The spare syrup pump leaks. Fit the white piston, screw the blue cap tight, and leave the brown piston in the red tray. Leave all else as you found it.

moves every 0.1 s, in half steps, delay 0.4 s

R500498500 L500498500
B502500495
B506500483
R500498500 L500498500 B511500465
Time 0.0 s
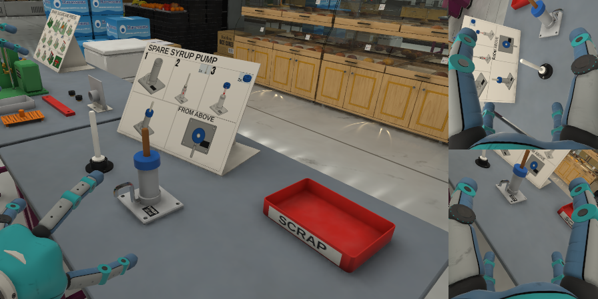C526 R461569324512530595591534478126t500427623i572500623m500572623r428500623e451585209 L389543429588548496492507401126t500573623i573500623m500427623r427500623e307581433

R501498498 L503498499 B515499450
B519498438
L503498499 B521497433
R501500498 B522496434
B521494441
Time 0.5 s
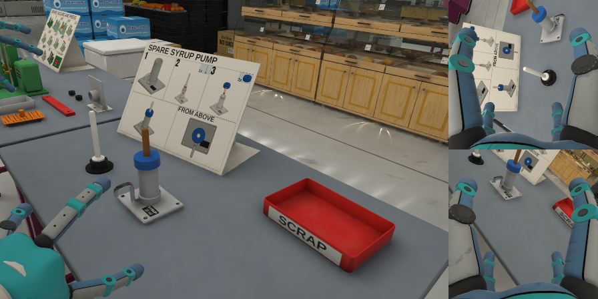C526 R466569317520530593589534470126t500427623i572500623m500572623r428500623e446585204 L403543429587548489483507402126t500573623i573500623m500427623r427500623e322581439

B518493456
R499496502 L497498501 B513492474
B508491491
R497496503 L493496501
R496496500
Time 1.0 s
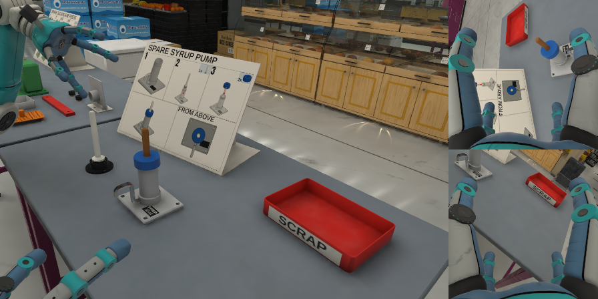C526 R476569295543530585578535448126t500427623i572500623m500572623r428500623e426585192 L443543420581548467459507409126t500573623i573500623m500427623r427500623e367581451

hold
hold
B500500500
hold
L500498494502504501500
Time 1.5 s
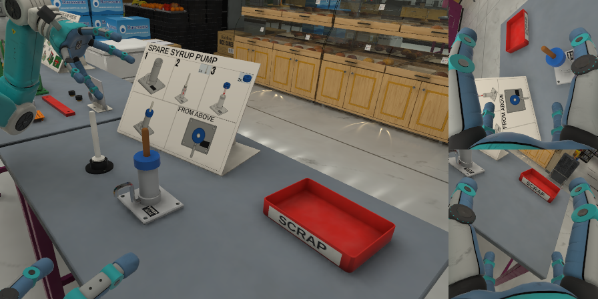C526 R477569295544530585578534447126t500427623i572500623m500572623r428500623e427585192 L446543419581548466457507410126t500573623i573500623m500427623r427500623e371581451

L509498489504508502500
L514498482504512500500e524496504
L514498476506518500500e533496505
L518498471510522502500e537490509
L523498464513526501500e544486509
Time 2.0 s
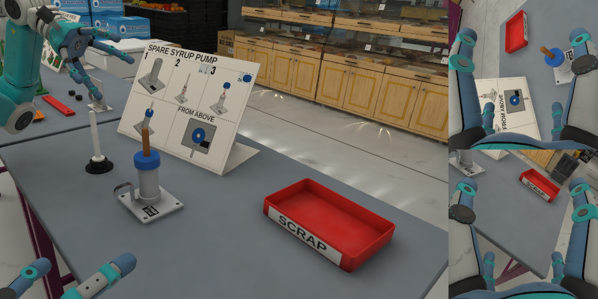C526 R477569295544530585578534447126t500427623i572500623m500572623r428500623e427585192 L447543418579549464455508411126t500573623i573500623m500427623r427500623e371580452

L524500458514528502500e548484509
L523500455516532502500e552478511
L524500452519534501500e556472510
L523500449521536502500e559466509
L521502450525538502500e562460508
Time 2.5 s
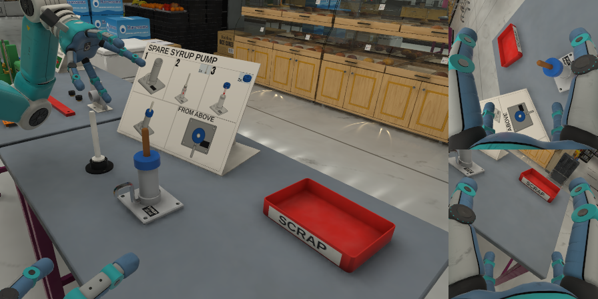C526 R477569295544530585578534447126t500427623i572500623m500572623r428500623e427585192 L452544409570554453437516424126t500573623i573500623m500427623r427500623e383577454

L520504452527540503500e560456505
L517504453527540503500
L515506459529538503500
L513508464531536504500e551440502
L511508472533534505500e542434504
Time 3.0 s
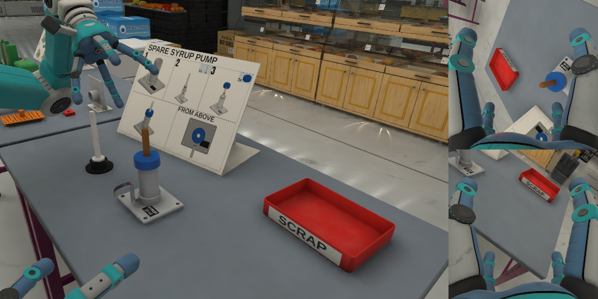C526 R477569295544530585578534447126t500427623i572500623m500572623r428500623e427585192 L458545395550567445415527455126t500573623i573500623m500427623r427500623e399566456

L508508480533534505500e537430500
L508508486532532507500e533436498
L509508495532528507500e528432496
L507506503530524506500e519436497
L504502510529522508500e515436495
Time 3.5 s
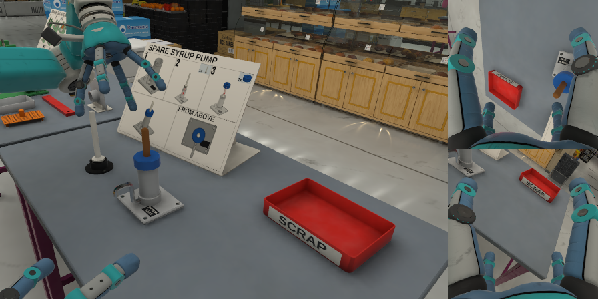C526 R477569295544530585578534447126t500427623i572500623m500572623r428500623e427585192 L461549387529584455405531496126t500573623i573500623m500427623r427500623e413550456

Re500500500 L503502519527520509500e508438497
L503500523525516508500e502442494
L502496527523514507500e498444495
L501494529518510508500e493452497
L501494529516508509500e493456495
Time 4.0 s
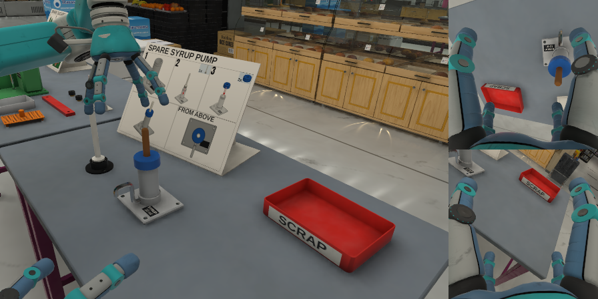C526 R477569295544530585578534447126t500427623i572500623m500572623r428500623e427585192 L463551389514596475406521526126t500573623i573500623m500427623r427500623e418532455

L501494529514508508500e490462498
L497492527513506505500e490470498
L496492524511504505500e490474498
L497492523508502506500e490474498
L496494520507502505500e490478498
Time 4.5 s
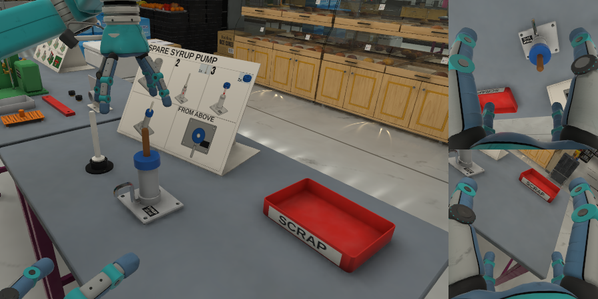C526 R477569295544530585578534447126t500427623i572500623m500572623r428500623e427585192 L463551397505600492408508538126t500573623i573500623m500427623r427500623e416519454

L498494516e492486499
L498494510504500502500e496494500
L498496506e498496499
hold
hold
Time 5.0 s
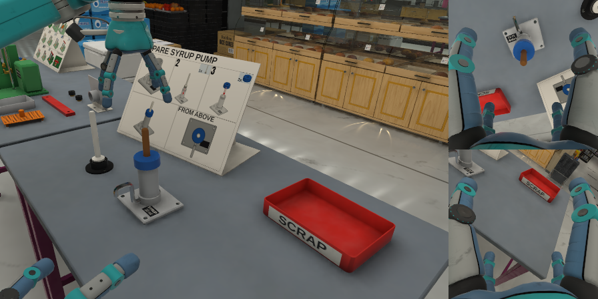C526 R477569295544530585578534447126t500427623i572500623m500572623r428500623e427585192 L463549403501600499408501540126t500573623i573500623m500427623r427500623e413513454

hold
hold
hold
L498496499
hold
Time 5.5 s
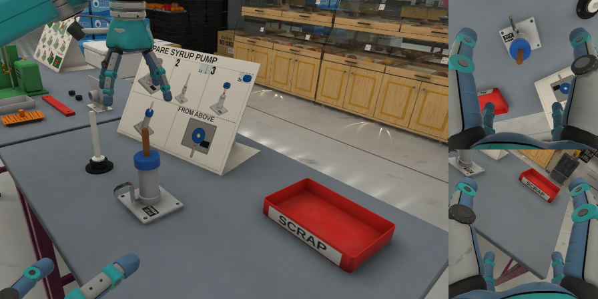C526 R477569295544530585578534447126t500427623i572500623m500572623r428500623e427585192 L463549404500600500408500540126t500573623i573500623m500427623r427500623e413512454

L498496499
hold
hold
L501506498
L503516499t500496500i496500500m500504500r504500500
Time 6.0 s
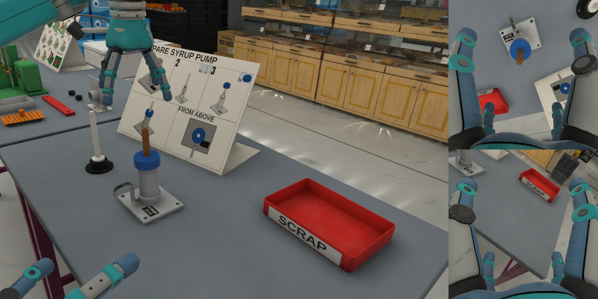C526 R477569295544530585578534447126t500427623i572500623m500572623r428500623e427585192 L463549404500600500408500540126t500573623i573500623m500427623r427500623e413512454

L506532500t500488500i488500500m500512500r512500500
L511548500t500488500i488500500m500512500r512500500
L513564501t500490500i489500500m500511500r511500500
L513572501t500494500i489500500m500511500r511500500
L509576499t500495500i489500500m500511500r511500500
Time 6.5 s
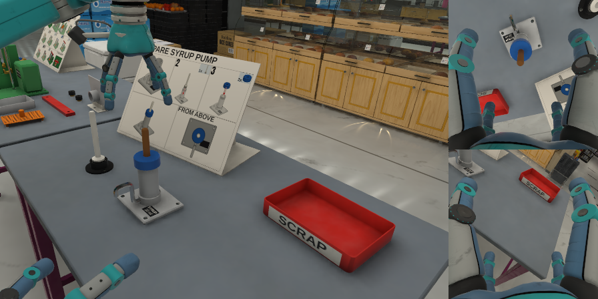C526 R477569295544530585578534447126t500427623i572500623m500572623r428500623e427585192 L464553404500600500408500540121t500567624i567500624m500433624r433500624e414514454

L505576498t500495500i489500500m500511500r511500500
L502570501t500494500i489500500m500511500r511500500e503524503
L499562502t500493500i489500500m500511500r511500500e501518503
L498548499t500492500i495500500m500505500r504500500
L498534499t500491500i495500500m500505500r505500500
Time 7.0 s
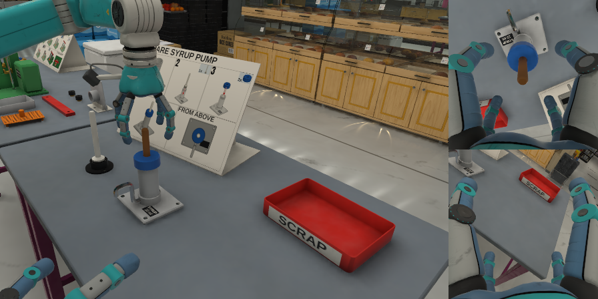C526 R477569295544530585578534447126t500427623i572500623m500572623r428500623e427585192 L467573403500600500408500540091t500555624i550500623m500450623r450500623e416522455

L498518499t500492500
L500508500t500498500i492500499m500508499r508500499
Lt500487497i476500493m500524493r524500493
Lt500496499i495500499m500505499r505500499
Lt500490498i489500497m500509498r510500498
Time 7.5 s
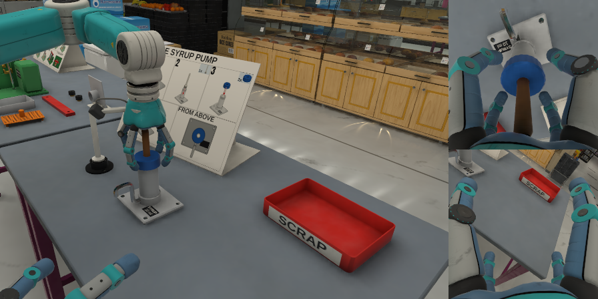C526 R477569295544530585578534447126t500427623i572500623m500572623r428500623e427585192 L467585404500600500408500540068t500542624i540500624m500460624r460500624e417526455

Lt500501501i504500501m500493502r494500502
Li502500501m500497501r498500501
Lt500488497i481500494m500518494r519500494
Lt500473489i462500481m500538480r538500480
L498498499t500466481i453500468m500545468r545500468
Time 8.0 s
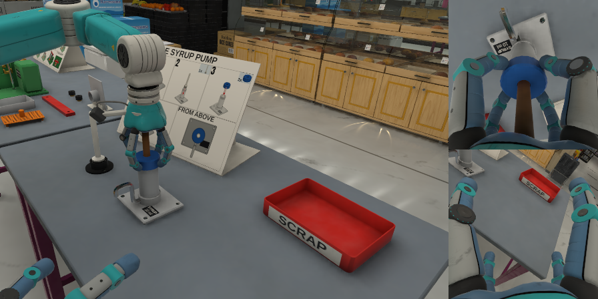C526 R477569295544530585578534447126t500427623i572500623m500572623r428500623e427585192 L467586403500600500409500540051t500534622i533500622m500469622r468500623e417526455

Lm500543469
Lt500467482r543500469
Lm500542470r543500470
hold
hold
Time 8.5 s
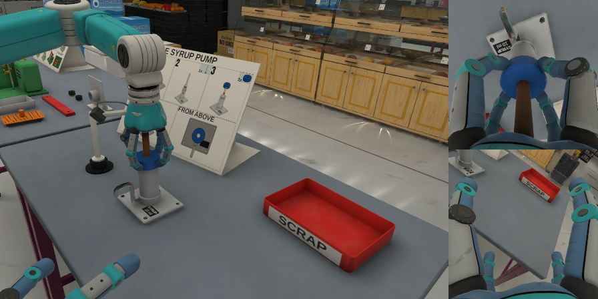C526 R477569295544530585578534447126t500427623i572500623m500572623r428500623e427585192 L467586404500600500408500540046t500532622i531500622m500472622r471500622e417526455

L496496500500472500500
L496496500500438500500
L497496501502410501500
L497496501502392501500
L497496501500384500500
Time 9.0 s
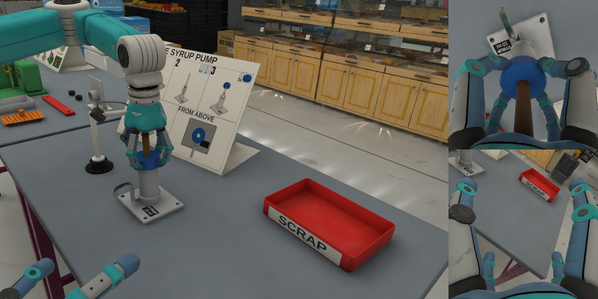C526 R477569295544530585578534447126t500427623i572500623m500572623r428500623e427585192 L467586404500600500406500533046t500531622i531500622m500472622r471500622e417526455

L497496501500384500500e495490502
L496496500502382501500
L496496500502382501500
L496496500500384500500
L496496500500382500500
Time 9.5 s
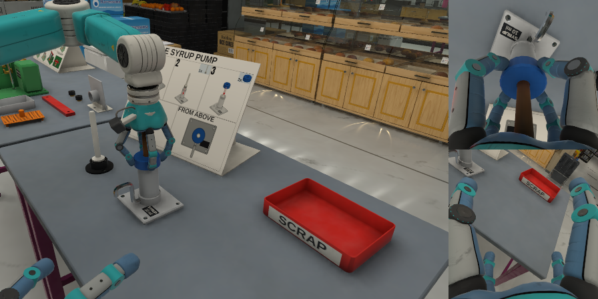C526 R477569295544530585578534447126t500427623i572500623m500572623r428500623e427585192 L467586404500600500420500441046t500531622i531500622m500472622r471500622e416526455

L496496500502384501500
L496496500502384501500e501492498
L496496498502384501500
L496496498500382500500
L498496499500382500500
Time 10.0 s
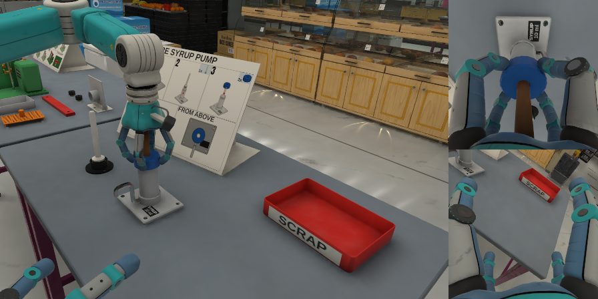C526 R477569295544530585578534447126t500427623i572500623m500572623r428500623e427585192 L466586404500600500517500401046t500531622i531500622m500472622r471500622e416525455

L498496499502382501500
L498496499501384503500e503496499
L498496499500384500500
L498496499500382500500
L498496499500384500500
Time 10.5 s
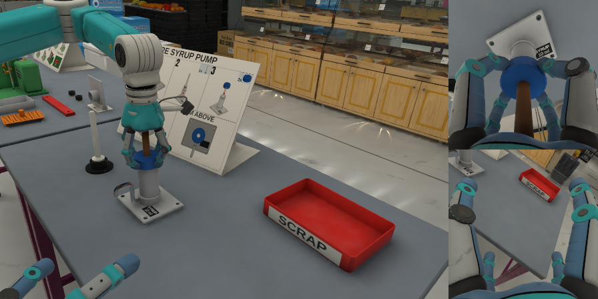C526 R477569295544530585578534447126t500427623i572500623m500572623r428500623e427585192 L466586403500600500595500470046t500531622i531500622m500472622r471500622e416524455

L498496499502382501500e503492497
L498496499502384501500
L500496500500384500500
L500496500500386500500t500475489i463500479m501535480r536500480
L498496499500402500500t500491498i485500496m500514496r514500496
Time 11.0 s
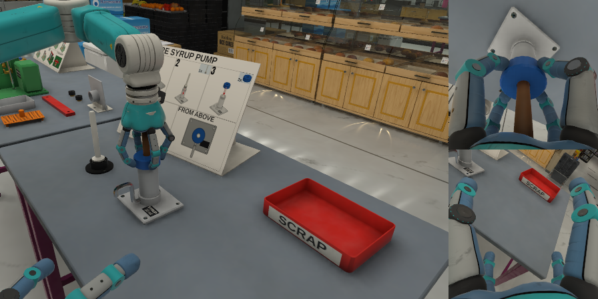C526 R477569295544530585578534447126t500427623i572500623m500572623r428500623e427585192 L467586403500600500570499571046t500531622i531500622m500472622r471500622e417523455

L498496499500426500500t500501500i501500500m500499500r499500500
L498496499500458500500t500502500i502500500m500498500r499500500
L498498499500490500500t500502500i503500500m500498500r498500500
L498498499500528500500t500502500m500498500r498500500
L497498501500560500500t500502500i502500500e497496501
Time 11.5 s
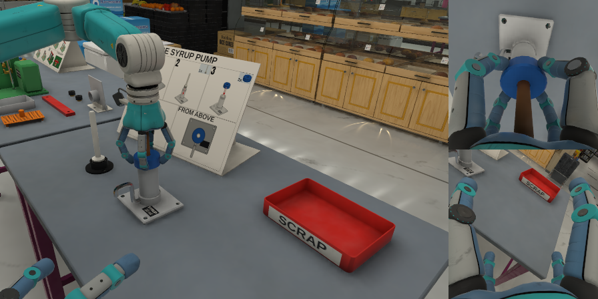C526 R477569295544530585578534447126t500427623i572500623m500572623r428500623e427585192 L467585403500600500484500599049t500533622i532500623m500470622r469500623e417523455

L499498502500588500500
L500496500498608499500t500501500i502500500m500496500r497500500
L498498499498616499500i502500500m500496500r496500500
L497498501500616500500m500496500
L497498501500618500500e500500500
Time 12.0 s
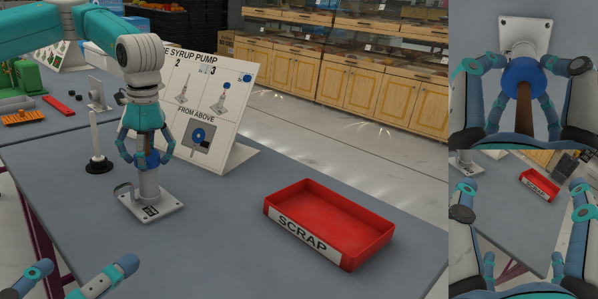C526 R477569295544530585578534447126t500427623i572500623m500572623r428500623e427585192 L467585403500600500519500598055t500536622i535500623m500468622r467500623e417523455

L500498500500618500500i501500500
L500496500500616500500t500501500
L498498499498618499500t500501501m500499501
L498498499498618499500e497500501
L497496501500618500500
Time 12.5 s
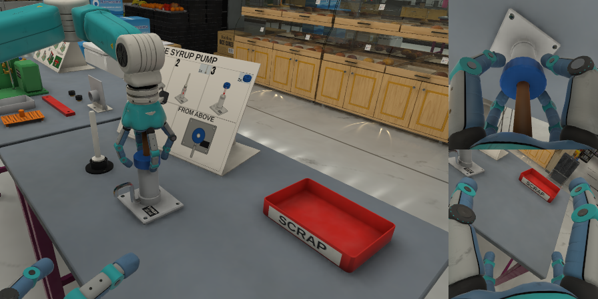C526 R477569295544530585578534447126t500427623i572500623m500572623r428500623e427585191 L467585403500600500596500528060t500537622i537500623m500463623r463500623e417524455

L497496501500618500500
L498498499498618499500
L500498500498618499500
L500498500500618500500e500496500
L497498501500618500500
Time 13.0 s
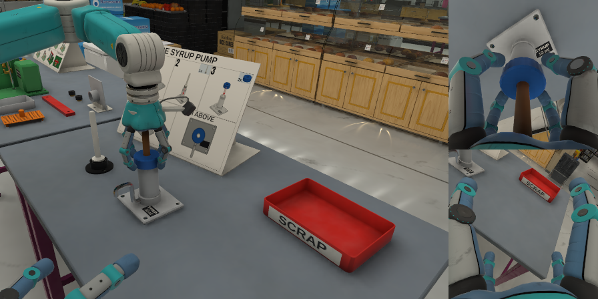C526 R477569295544530585578534447126t500427623i572500623m500572623r428500623e427585192 L467585403500600500568500426062t500538623i537500623m500462623r463500623e417525455

L497496501500616500500
L497498501500616500500
L498498499498614499500t500496500i496500501m500505500r504500501
L498498499499598502500t500495500
L500496500500576500500t500495500i495500500m500506500r505500500
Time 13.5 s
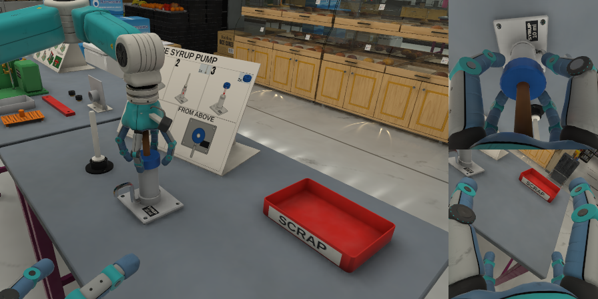C526 R477569295544530585578534447126t500427623i572500623m500572623r428500623e427585192 L467585403500600500464500407062t500538623i537500623m500462623r463500623e416525455

L500496500500542500500t500495500i494500500m500506500r506500500
L498498499500508500500t500495500i494500500m500506500r506500500
L498498499500472500500t500499500i499500500m500501500r503500500
L498498499500442500500t500486495i480500492m500521492r520500492e501490498
L498498499500412500500t500473487i462500479m500538479r538500479
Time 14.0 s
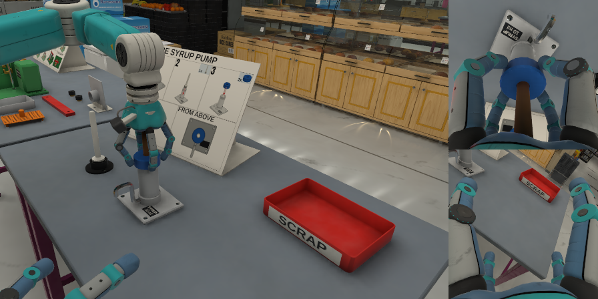C526 R477569295544530585578534447126t500427623i572500623m500572623r428500623e427585192 L467585403500600500409500459051t500532623i533500623m500468624r468500623e416526455

L498498499500392500500t500464478i453500465m500548464r547500465
L497496501500384500500i454500467m500547466
L497496501502384501500t500466479r545500467
L497496501502382501500
L497496501502382501500
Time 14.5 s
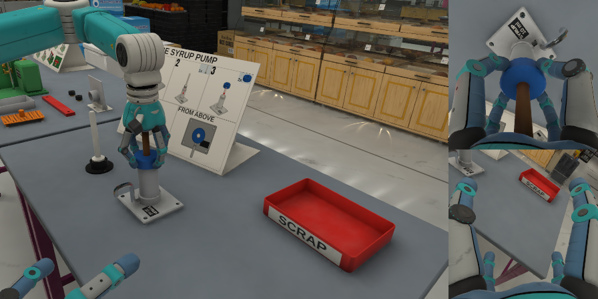C526 R477569295544530585578534447126t500427623i572500623m500572623r428500623e427585192 L467585403500600500449500414046t500529623i530500623m500470623r470500623e416525455

L497496501500382500500e498492499
L497496501503380499500
L497496501502382501500
L497496501502382501500
L497496501502382501500
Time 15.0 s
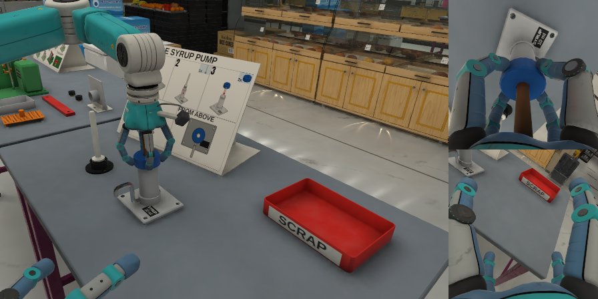C526 R477569295544530585578534447126t500427623i572500623m500572623r428500623e427585192 L467585403500600499554500416046t500529622i530500622m500470623r471500623e416525455

L497496501502382501500e497490501
L497496501500382500500
L496496500502382501500
L496496500502382501500
L496496500502382501500
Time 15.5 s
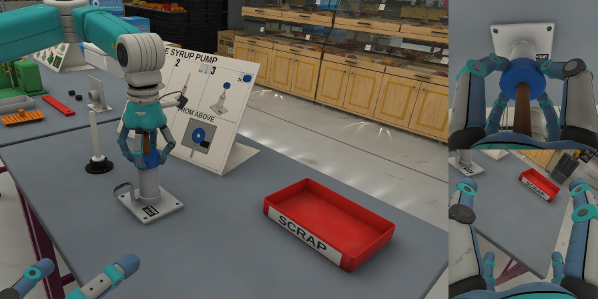C526 R477569295544530585578534447126t500427623i572500623m500572623r428500623e427585192 L467585403500600500599500511046t500529622i530500622m500470623r470500623e416523455

L496496500500382500500
L496496498500386500500t500473487i462500479m500538478r538500479
L496496498501402503500t500490497i485500496m500515496r515500496e503492497
L498496499501426503500t500501500i501500500m500499500r499500500
L498496499500458500500t500502500i502500500m500498500r498500500
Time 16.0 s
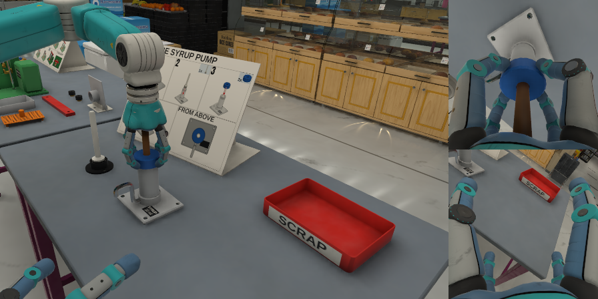C526 R477569295544530585578534447126t500427623i572500623m500572623r428500623e427585192 L467585404501600500534500594046t500529622i530500623m500470623r470500623e416523455

Lt500502500i502500500m500497500r498500500
L498498499500498500500t500503500i503500500m500497500r497500500
Lt500506500i505500500m500495500r495500500
Lt500505500m500496500r495500500
Lt500502500r497500500
